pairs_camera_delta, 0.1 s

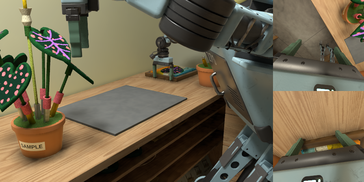R 160 -88 1808, 1 96 29, -76 -18 63, 110. L -124 -98 664, 2 95 30, -4 -30 95, 110. Base. Camera 470, -2 -96 -29

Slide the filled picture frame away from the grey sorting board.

R: position x=+0 y=-3 z=-1 rotation rx=+0.3 ry=+0.1 rz=-0.1 | L: position x=+0 y=+0 z=+0 | base forward=+0 left=+0 turn_left=+0.0
